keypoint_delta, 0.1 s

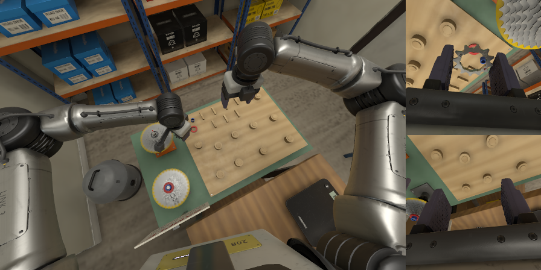R 109 375 272, 0 100 0, 97 0 22, 69. L -93 510 209, 0 100 1, -79 0 62, 50. Base. Camera 687, 0 93 36, 100 0 0

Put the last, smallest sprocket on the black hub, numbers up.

R500500500 L443497504505500492494499506
